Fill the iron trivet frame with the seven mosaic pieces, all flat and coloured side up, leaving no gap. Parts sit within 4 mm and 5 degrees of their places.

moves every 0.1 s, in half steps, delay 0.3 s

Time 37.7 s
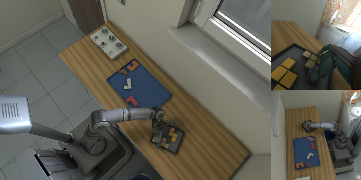C569 R541777273540590482458500409032t513509593i513570594m505538552e457715293

R459462571500446500500m500498506
R446478593500436500500t501500500m500499506
R437492607499430502500m500500505
R437496611499428502500i500501499m500500504
R436498613499428502500
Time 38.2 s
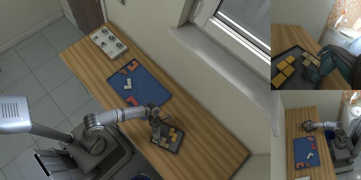C569 R537768281544590492480501402034t512507593i513571594m505537557e446709284

R438500614500428500500
R436500613502428501500
R438500614502428501500
R438500614501428503500
R438500614499428502500
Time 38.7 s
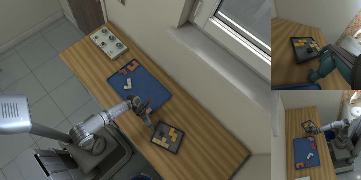C569 R523768306542590513531500405034t513507593i513571593m505536562e437707271

R438500614499428502500
R440498614500428500500
R439500615500426500500
R439498615502426501500
R439498615501426503500
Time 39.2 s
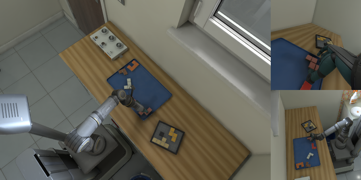C569 R510768330529590532574500433034t513507593i513572593m505536562e434707267

R442500615499428502500
R444510611500430500500
R451522604500434500500
R466534580502446501500
R482540552502460501500
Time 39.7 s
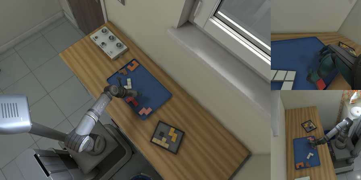C569 R496768354509591541598500479034t513507593i513572593m505536562e435707269

R495532527502478501500
hold
hold
hold
hold
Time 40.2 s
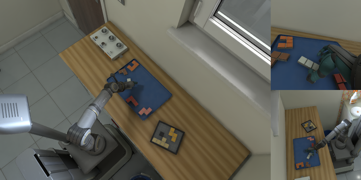C569 R490774368495591542599500511034t513507593i513572593m505536562e436707275

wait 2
R502504501t500505497i500495498
R501506503
R501510505t500505498
R501512505500498500500t501504499i501496500
R501512505t500502500i500499500
